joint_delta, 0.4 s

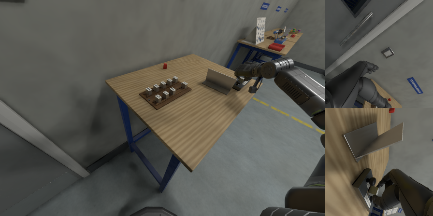R joints 115 86 -91 75 70 -43 -44, 559 -723 50, 26 -73 -64, 93 36 -4, 11, tips 16 27 124, 15 60 125, 7 45 62, -10 43 56, -22 41 51. L joints 126 57 -44 138 -109 94 -16, 416 147 349, 64 -76 -5, -73 -63 25, 96, tips 15 12 123, 21 -106 124, 4 -106 125, -13 -107 122, -28 -104 102. Torso joints 127. Base. Camera 204 -37 348, 62 -33 -71, -38 -92 10

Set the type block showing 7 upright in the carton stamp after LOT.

R490507496517488511521489t502520494i503481493m500499500r500500500l500500500
